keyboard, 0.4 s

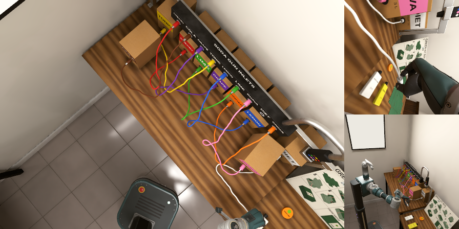R 400 1220 -390, 49 71 -50, 72 0 70, 5, tips 15 31 124, 16 58 126, 6 45 63, -10 42 57, -21 41 51. Base. Camera 1338, 1 100 9, 100 -1 0

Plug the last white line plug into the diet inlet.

> d1 r90 w37 q10 x5 thumb 2 13 -8 index 4 -12 -9 ring 0 2 -1
